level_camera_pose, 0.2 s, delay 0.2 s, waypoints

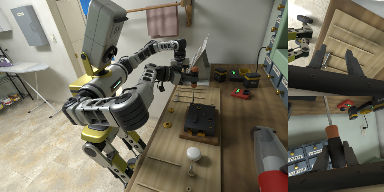R 189 316 627, 93 33 15, -17 1 99, 32. L 176 428 876, 0 100 0, 98 0 -22, 45. Base. Camera 539, -7 52 85, 99 14 0
R547579407593533515483501599032 L544607469500600500598500478045 B500500500

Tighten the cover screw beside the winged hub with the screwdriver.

R547580407593534487514501599000
